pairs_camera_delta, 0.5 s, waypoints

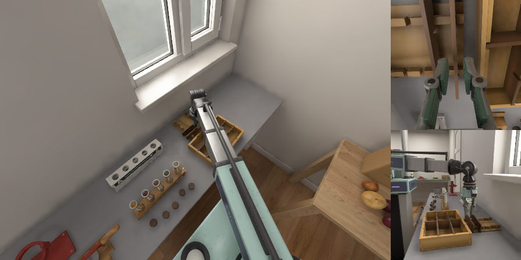R 10 -35 943, 0 55 84, 73 57 -38, 20. Base. Head 44 57. Camera 856, 0 -55 -84

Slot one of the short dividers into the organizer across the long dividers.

position x=-1 y=+28 z=+43 rotation rx=+0.1 ry=-0.2 rz=+0.1 | base forward=+0 left=+0 turn_left=+0.0
